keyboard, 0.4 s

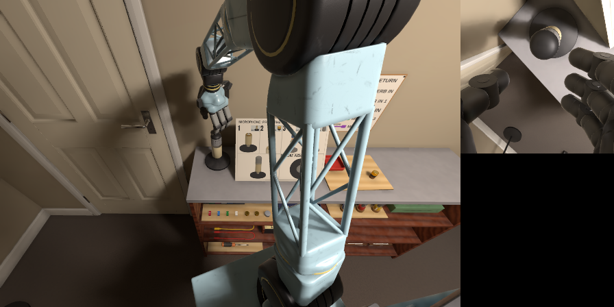R -77 503 679, -7 98 20, 68 20 -70, 63, tips 0 -44 176, 30 42 178, 0 42 178, -30 42 178. Camera 1623, 0 72 70, 100 0 0

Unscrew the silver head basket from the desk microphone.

> d7 f48 w20 k7 e12 l1
